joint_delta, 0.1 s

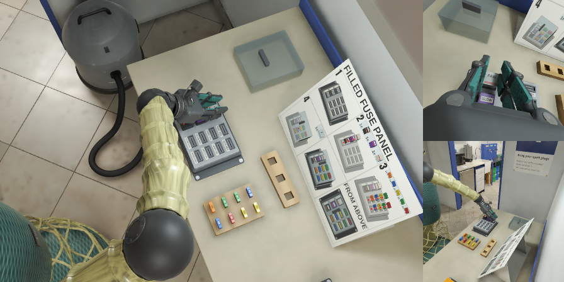R joints 130 5 49 108 66 59 118, 788 109 82, 76 -7 -65, -9 -100 0, 27. Torso joints 534. Camera 494 -358 1297, 18 29 -94, 88 -47 2

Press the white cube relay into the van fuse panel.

R502500501500507501493474
